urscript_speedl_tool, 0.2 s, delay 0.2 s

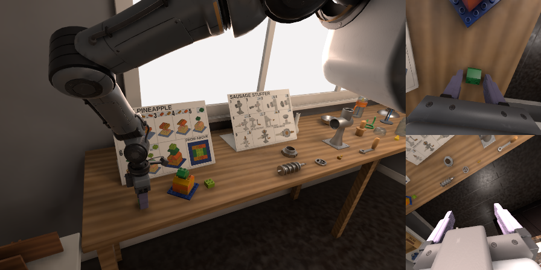R 663 50 793, 0 100 0, 100 0 9, 94. L -185 568 581, 0 100 -1, 39 -1 -92, 47. Base. Camera 595, 2 46 89, 100 -5 0

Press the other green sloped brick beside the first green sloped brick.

speedl(in_tool([0.000, 0.000, 0.000, 0.00, 0.00, 0.00]), a=5) # right
rq_move(0) # right
speedl(in_tool([0.001, -0.002, 0.005, 0.00, 0.00, 0.00]), a=5) # left
rq_move(127) # left
set_base([0.000, 0.000, 0.00])
